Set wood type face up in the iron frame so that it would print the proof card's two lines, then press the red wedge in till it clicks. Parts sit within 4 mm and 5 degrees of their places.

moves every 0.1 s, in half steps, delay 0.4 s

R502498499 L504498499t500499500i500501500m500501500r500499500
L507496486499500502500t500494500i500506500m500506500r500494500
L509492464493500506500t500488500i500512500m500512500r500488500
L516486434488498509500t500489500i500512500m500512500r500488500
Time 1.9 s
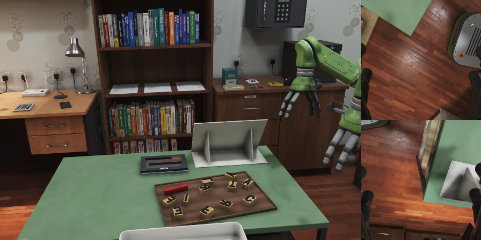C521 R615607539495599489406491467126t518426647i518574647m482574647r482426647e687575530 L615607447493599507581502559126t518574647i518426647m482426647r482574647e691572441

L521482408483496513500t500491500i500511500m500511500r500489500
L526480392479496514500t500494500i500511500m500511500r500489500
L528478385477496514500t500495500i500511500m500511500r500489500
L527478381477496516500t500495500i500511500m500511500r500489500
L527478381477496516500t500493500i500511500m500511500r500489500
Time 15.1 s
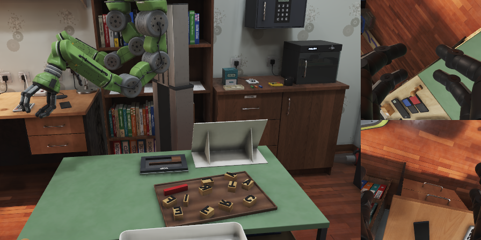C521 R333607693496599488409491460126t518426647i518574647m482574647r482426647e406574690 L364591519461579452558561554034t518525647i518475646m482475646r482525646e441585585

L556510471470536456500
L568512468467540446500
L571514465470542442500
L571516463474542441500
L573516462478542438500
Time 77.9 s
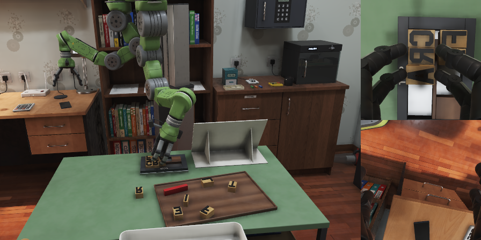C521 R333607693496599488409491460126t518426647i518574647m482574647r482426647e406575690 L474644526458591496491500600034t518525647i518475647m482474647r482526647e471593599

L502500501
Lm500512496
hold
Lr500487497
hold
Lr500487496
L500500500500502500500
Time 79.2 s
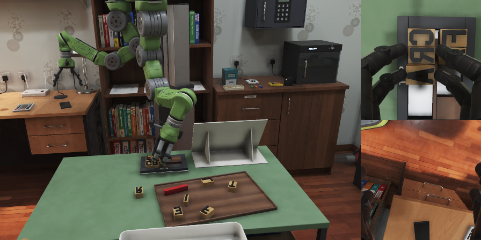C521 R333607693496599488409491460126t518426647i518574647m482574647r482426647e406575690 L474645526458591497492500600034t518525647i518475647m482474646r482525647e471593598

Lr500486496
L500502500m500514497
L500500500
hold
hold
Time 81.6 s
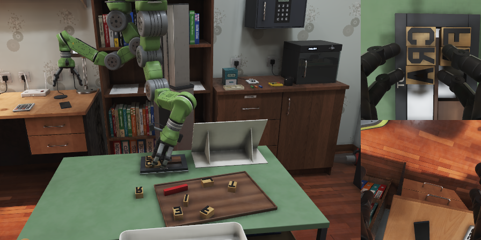C521 R333607693496599488409491460126t518426647i518574647m482574647r482426647e406575690 L474646526458591497492500600050t518533647i518467647m482468646r482532647e471594599

L546476407463500462500
L548486399471502452500
L549492394482504449500
L549496394497504449500
L548500392511504454500
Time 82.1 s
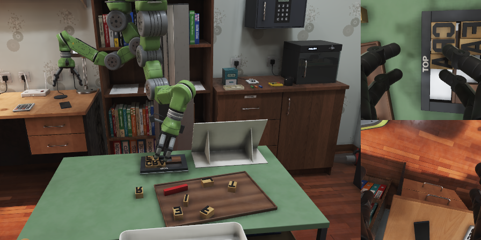C521 R333607693496599488409491460126t518426647i518574647m482574647r482426647e406575690 L480636514471593478494521598050t518533647i518467647m482468646r482533647e472594596

L548504392521506461500
L549510394527506470500
L547516403530506482500
L540520417527506491500e519416367
L528526449517504495500e516434411
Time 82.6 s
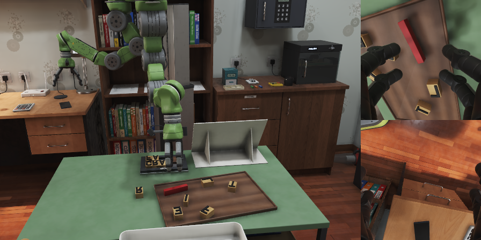C521 R333607693496599488409491460126t518426647i518574647m482574647r482426647e406575690 L494635486510596475509524597050t518533647i518467647m482468646r482533647e475589572

L515528478508502498500
L505518497
hold
hold
hold
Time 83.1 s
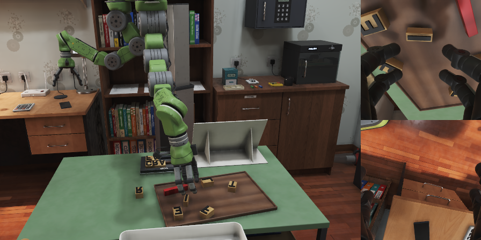C521 R333607692496599488409491460126t518426647i518574647m482574647r482426647e406575690 L505642466521598497515500599050t518533647i518467647m482468646r482533647e479572543

L501516502
L501530504
L502534506
L501526504
L501516504
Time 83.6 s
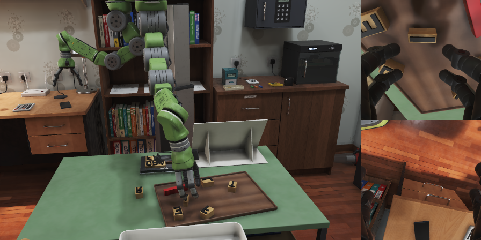C521 R333607693496599488409491460126t518426647i518574647m482574647r482426647e406575690 L505644466521598497515500599050t518533647i518467647m482468646r482533647e479573543

hold
hold
hold
hold
hold
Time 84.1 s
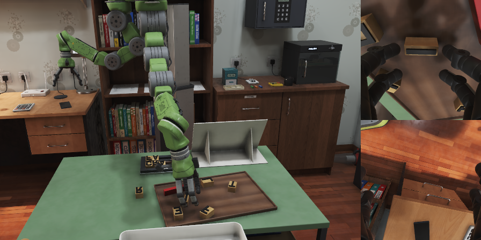C521 R333607693496599488409491460126t518426647i518574647m482574647r482426647e406575690 L505650466521598497515500599050t518533647i518467647m482468646r482533647e479574543

L501496502
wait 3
Lt500495500i500505500m500505500r500494500
hold
Lt500494500i500505500
Lt500495500i500505500m500504500r500495500
Lt500492498i500511497m500510498r500489497
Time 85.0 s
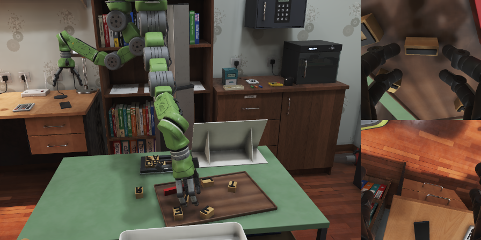C521 R333607693496599488409491460126t518426647i518574647m482574647r482426647e406575690 L505650466521598497515500599048t518532647i518468647m482468646r482532647e479574543

Lt500484495i500522493m500522493r500477492
Lt500482494i500526491m500523492r500476491
Lt500487496i500519494m500511496r500488496
L501486502t500491497i500514496m500497502r500503502
L501468502t500494498i500510498m500490504r500510504
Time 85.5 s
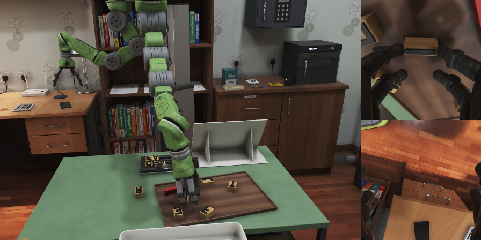C521 R333607693496599488409491460126t518426647i518574647m482574647r482426647e406575690 L505650466521598497515500599035t518525646i518474646m482486643r482513643e479574543

L496452518500498500500t500496499i500507499m500489504r500512504
L489448546500496500500t500497499i500504499m500490503r500510503
L483452577500494500500t500498499i500503499m500492502r500508502
L477464603502490499500i500502499m500494501r500506501
L474476614502488501500i500504499m500497500r500503500
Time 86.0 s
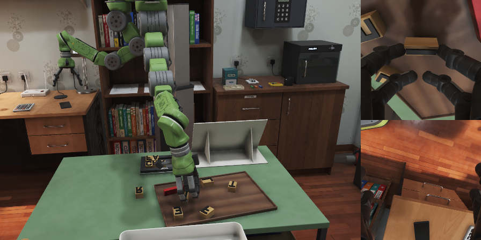C521 R333607693496599488409491460126t518426647i518574647m482574647r482426647e406575690 L505645467521598496515500599036t518526646i518474646m482485644r482514643e479574545

L473484619502488501500t500494499i500509498m500504499r500496499
L473488619504488499500t500490498i500515496m500511497r500489497
L473492619504488499500t500484495i500522493m500518494r500482494
L471496619504488501500t500486496i500520494m500512496r500488496
L472502621504488501500t500488497i500517496m500504500r500496500e485506607
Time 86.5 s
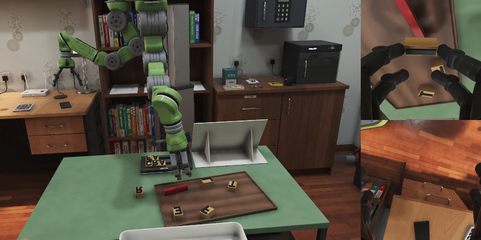C521 R333607693496599488409491460126t518426647i518574647m482574647r482426647e406575690 L498636494521598497506502600036t518526646i518474646m482479645r482520645e474584569

L473506619502488501500t500491498i500513497m500494503r500506503
L475510618502488499500t500493499i500510498m500491504r500509504
L477520603504490499500t500495499i500508498m500491503r500509503
L483532577504492499500t500495499i500506499m500493502r500507502
L491538546t500496499i500505499m500494501r500506501
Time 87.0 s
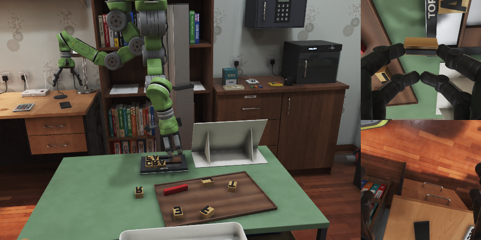C521 R333607693496599488409491460126t518426647i518574647m482574647r482426647e406575690 L490635525520598499496501600035t518525647i518474647m482489643r482510643e469588597

L497540519502498501500i500504499
L499528504t500497499m500496501r500504501
L502514499i500504499
Lt500498499
hold
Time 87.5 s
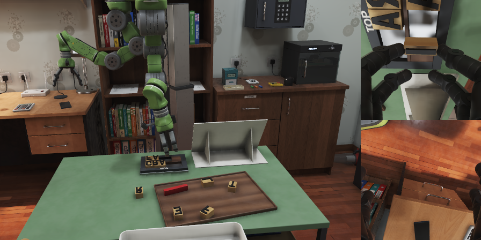C521 R333607693496599488409491460126t518426647i518574647m482574647r482426647e406575690 L487642539521598502492500600036t518526647i518473647m482479646r482519645e468590614

Li500503499m500499500r500501500
L501500502i500504499
L499502502t500496500i500505499m500501500r500499500
L499506502t500494499i500508499m500504499r500497499
L501510502i500509498m500505499r500495499
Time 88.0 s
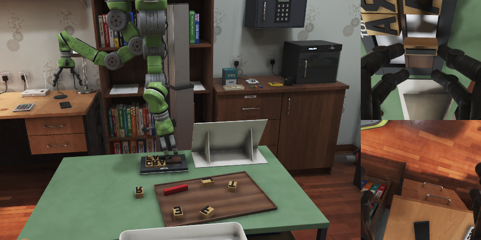C521 R333607693496599488409491460126t518426647i518574647m482574647r482426647e406575690 L487644539521598502492500600037t518526647i518473647m482477646r482522646e468591614

L502510501i500507498m500502499r500498499
L502510499t500496499i500506499m500499500
L500512500i500505499r500502500
L500512500t500497499i500504499m500497501r500503501
L500508500
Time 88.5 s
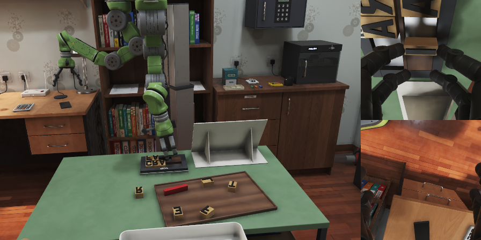C521 R333607693496599488409491460126t518426647i518574647m482574647r482426647e406575690 L486646539521598502492500600036t518525647i518473647m482480645r482519645e468591614

Lt500498499i500504499r500502501
Lm500498500
L502502501r500501500
Lm500499500
Lt500499500i500502500
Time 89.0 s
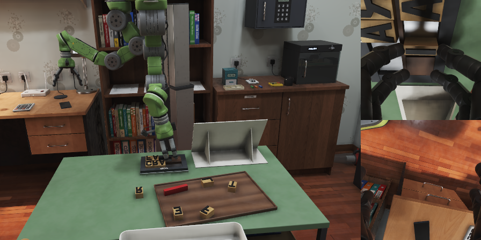C521 R333607693496599488409491460126t518426647i518574647m482574647r482426647e406575690 L486648539521598502492500600037t518526647i518473647m482476646r482522646e468592614

Lt500499500i500500501m500501500
Lt500501500i500499500m500499500
Lt500502500i500498500r500502500
Lt500503500i500497500m500497500r500503500
Lt500503500i500496500m500497500r500504500
Lt500507500i500491500m500492500r500509500
Lt500507499i500490500
Lt500507499i500497500
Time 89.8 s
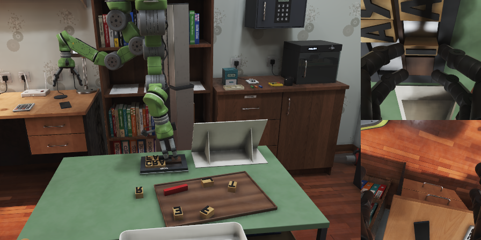C521 R333607693496599488409491460126t518426647i518574647m482574647r482426647e406575690 L486648539520598502492500600039t518528647i518472646m482476646r482523646e468592614

Li500501500
L500490500t500499500
L500472500t500497500
L496456485
L489448457500498500500
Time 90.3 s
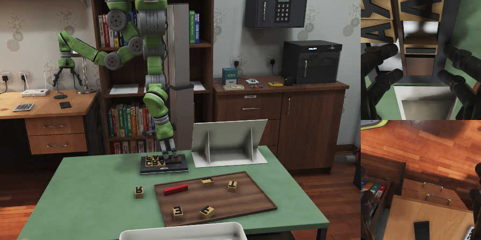C521 R333607693496599488409491460126t518426647i518574647m482574647r482426647e406575690 L486649539521598502492500600056t518536646i518465646m482468646r482532646e468592614

L476454426
L465468399500496500500
L460480384
L455490382
L453496384498498501500
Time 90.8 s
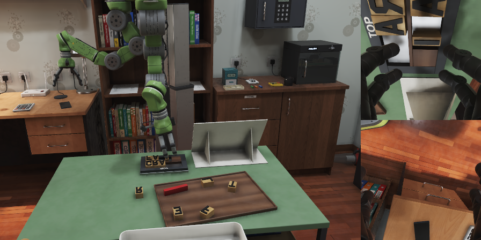C521 R333607693496599488409491460126t518426647i518574647m482574647r482426647e406575690 L485640533521598502491500600051t518534646i518466646m482467646r482533646e469590605

L453502384498496501500
L454508388e480474392
L455518392497498503500e480468398
L463528415497498503500
L478536448
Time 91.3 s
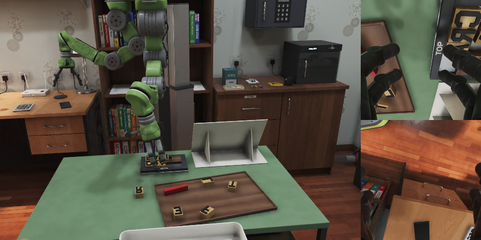C521 R333607693496599488409491460126t518426647i518574647m482574647r482426647e406575690 L472637500522598504488499599051t518534646i518466646m482467646r482533646e466586574

L490532478
L498516494496500501500
hold
hold
L501500504
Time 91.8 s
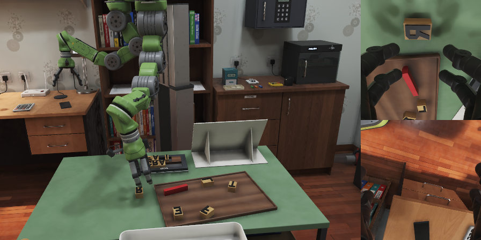C521 R333607692496599488409491460126t518426647i518574647m482574647r482426647e406575690 L464644481521598505486498599051t518534646i518466646m482467646r482533646e462581555

L501510504
L502524506
L502532506
L502532506
L501522504498500501500
